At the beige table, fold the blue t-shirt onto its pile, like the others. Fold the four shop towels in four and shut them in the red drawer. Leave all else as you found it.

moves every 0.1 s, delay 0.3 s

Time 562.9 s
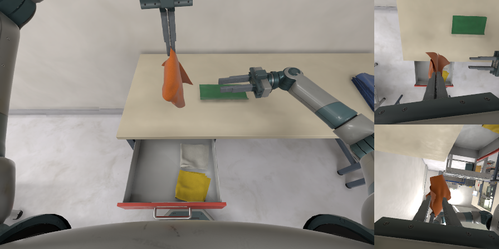C555 R535606369400509496504500400037e638600294 L490572367502600491598500518003e415522333 E500555

hold
hold
hold
hold
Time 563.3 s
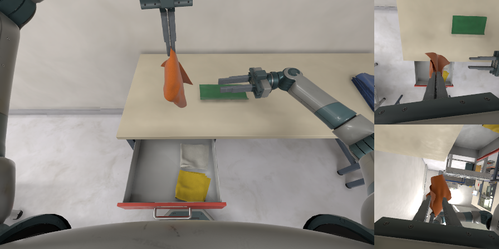C555 R535606369400509496504500400037e637600294 L490572367502600491598500518003e415522333 E500555

hold
hold
hold
R499499498502502501500
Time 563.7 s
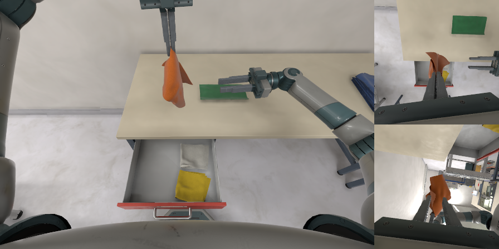C555 R535606369400509496504500400037e637600294 L490572367502600491598500518003e415522333 E500555

R499499496503505502500
R498500494506509505500
R497500492508513507497e503526470 L499499498
R494501491510516509500e501533463
R491500491511518510500e498538459
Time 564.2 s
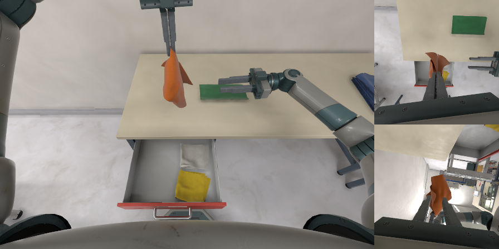C555 R535606369400508499501502400037e638601293 L490572367502600491598500518003e415522333 E500555

R489500491511518510500e492541460
R487500493511518509500e484545461
R485500494510517509500e479544466
R484499495509515508496
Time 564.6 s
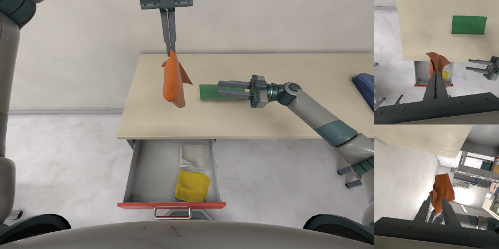C555 R533607367401498515484511402034e640609282 L490572367502600491598500518003e415522334 E500555

R482499496508513507500
R481499497507511506497
R480499498506509505500
R479499498
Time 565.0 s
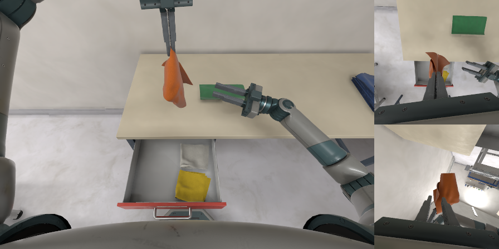C555 R529607365406487531467519408030e635621271 L490572367502600491598500518003e415522334 E500555

R477498500502504502500
R475496503
R471494507
R468492511501501500497e484500526
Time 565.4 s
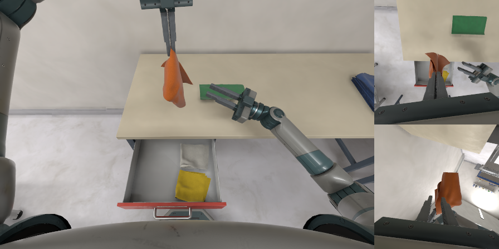C554 R523607365410481539458522412028e629629267 L490572367502600491598500518003e415522334 E500555

R467492513
R467492514
R470493512
R474493510
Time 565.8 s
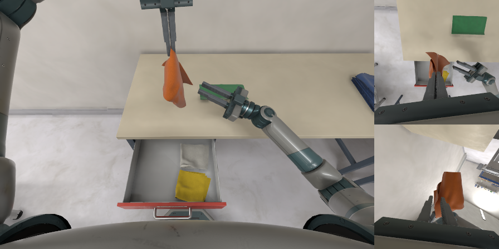C554 R515605367411479540456523413025e624631270 L490572367502600491598500518003e415523334 E500555

R480494508
R485495505
R491497503
R495498501
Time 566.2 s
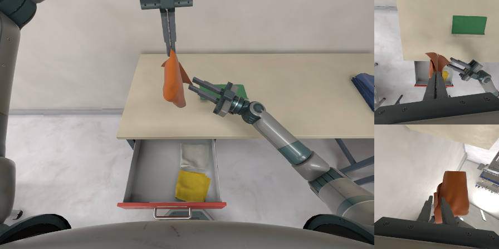C555 R506604371411479540456523413025e619631278 L490572367502600491598500518003e415523334 E500555

hold
R499499499500500500475
R499499499
hold
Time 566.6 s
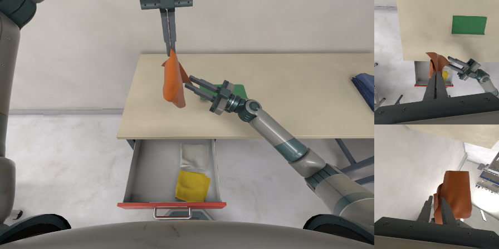C555 R503603372411479540456523413025e617631281 L490572367502600491598500518003e415523334 E500555

hold
hold
hold
hold
hold
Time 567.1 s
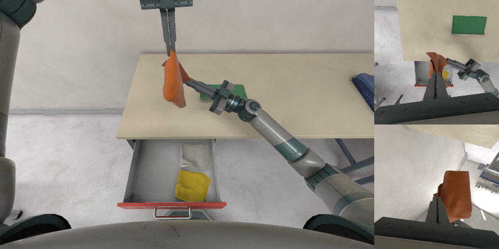C555 R503603373411479540456523413002e617631281 L490572367502600491598500518003e415523334 E500555

R500498498498499499500 L499500498499499500500
R502497498496498497500 L498500498499497500500
R504494498493496494500 L497502499497493499500
R506493499489495491500 L496503499496490499500
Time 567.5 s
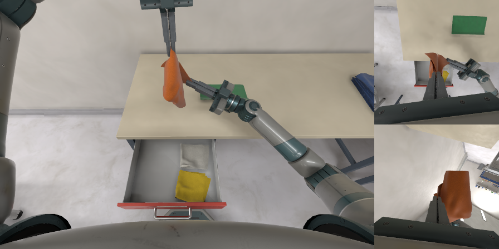C555 R503603373411479540456523413002e617631281 L490572367502600491598500518003e415523334 E500555

R507490499486493489500e545428538 L496505499494486498500
R509489498484492486500e545414541 L495506499492483497500
R511488498483492484500 L495507498491482497500
R512487498483492483500 L494507499491481496500
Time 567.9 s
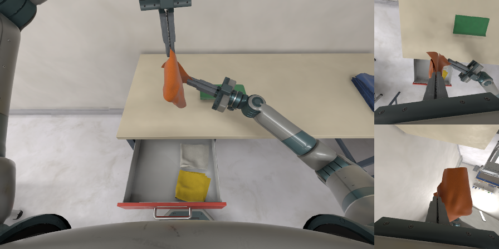C555 R504601372408488538460518410002e624623286 L489573367503599489597500525003e415523334 E500555

R511487498484492482500 L494507498491481495500
R510486499486493482500 L494507499491480495500
R509486499488493481500 L494507499491480494500
R508485499491493481500 L495507499492481494500e485511497
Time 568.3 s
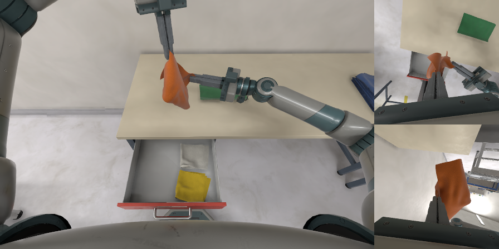C555 R507598372405508530470508405002e636597297 L488575367509598481590500543003e413526334 E500555

R507485498493493480500 L495507498492481494500e484513497
R506485497494493480500 L495508498492481493500e480515495
R505484497495493480500 L495508498492480492500e479517495
R505484497496493479500e486449520 L495508499492480491500
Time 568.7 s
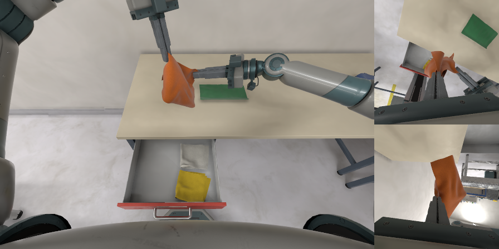C555 R510594372407529521478501402002e640574305 L487578367520595475580500560003e408530333 E500555

R504483497497493479500 L496508499492480490500
R504482497497494478500 L496509500492481489500
R504482497498494478500 L496509499492481488500
R503482497498494478500 L496509500493481488500
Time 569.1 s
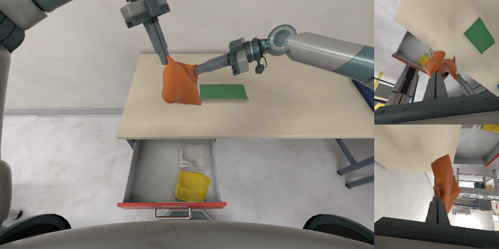C555 R511589371413549512485499401002e638558311 L486580367533590472565500576003e401534331 E500555

R503483498499494479500 L496508499493482489500
R502485497499495481500 L497507499494484490500
R502487498499496485500 L497505499496487491500
R501490498500497489500 L499504499497490493523
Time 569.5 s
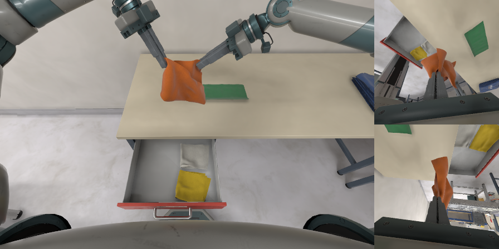C555 R513584371426567506492500400002e633544316 L485583367549583474549499587003e392541327 E500555

R501494498
hold
R501498498500499499500
L500499499
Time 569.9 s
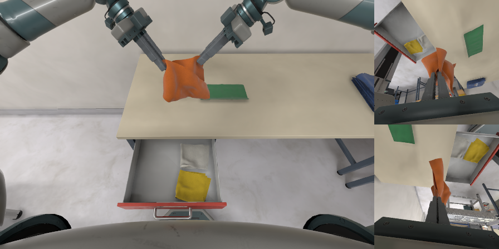C555 R513581371437578502496500400002e626534320 L484585367559577477536500593022e385547323 E500555

R501497499500499498500e494494503 L496498499499499498500
R501496498500499495500 L490497499499497496506
R502493498500499491500 L482496500498495492500e481510487
R503491497500499487500 L474496500497493488504e473516480
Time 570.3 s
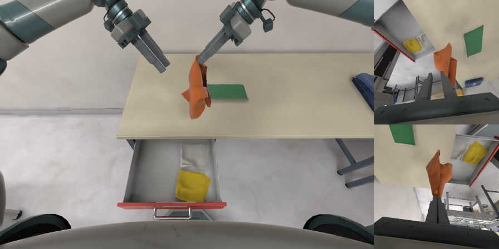C555 R513580370439579502497500400002e625533320 L484585367560577478534500594026e384548323 E500555

R503490497500499484500 L468499500495491484500e467522474
R503490497500498482500 L464505500495489481500
R503491497500498481500 L462519500495488479500
R503491498500499481500e466470510 L461532501495488479500
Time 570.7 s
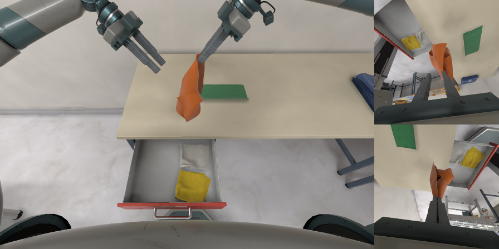C555 R514579370446584501498500400002e622528321 L479585368568571480529499596035e378550319 E500555

R502493497500499482500e466472510 L464547501496489479500
R502493498500499484500e468475509 L469555501497490479500
R502494498500499485500e470479507 L477559500498491480500
R502494498500500487500 L484559500498491482500
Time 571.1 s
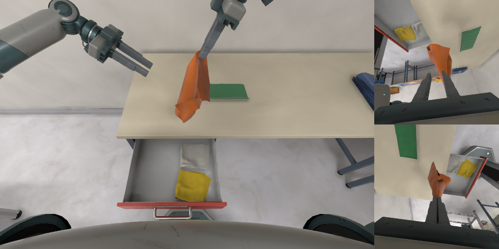C555 R515575370463593500500500400002e614519324 L468590368583553485518500598035e367560308 E500555

R502494498500500488500 L489558501498492484500e503556479
R502495498500500489500 L492557501499493485500e511563481
R502496498500500491500 L495553501499494487500e517565483
R501496498500500493500 L497548500500495489500e520561484
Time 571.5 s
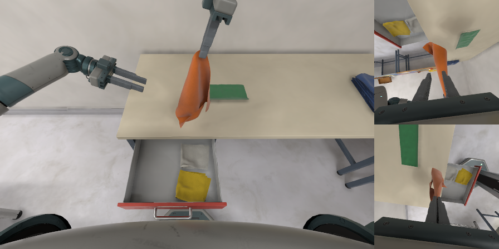C555 R515575370478597500500500400002e605512326 L460608369594535493508500600035e361576297 E500555

R501497498500500495500 L498539500500496492500e519547489
R501498498500500496500 L500529499500497494500
L501517499
L501509499
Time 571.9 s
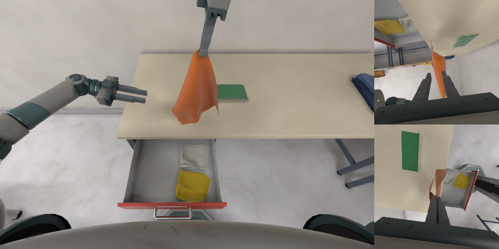C555 R516574369487599500500500400002e599508326 L458624369598521498502500600035e365594291 E500555

hold
hold
hold
hold
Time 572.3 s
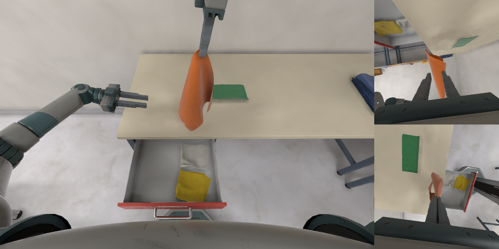C555 R515574369490599500500500400002e597507327 L458631369599517500500500600035e368602289 E500555

hold
L501498499
R503499499 L503498499
R504499499
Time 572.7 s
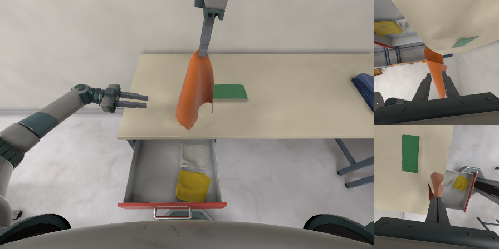C555 R515574369490599500500500400002e596507327 L458631369599517500500500600035e368603289 E500555

L503498499
hold
hold
R501499498
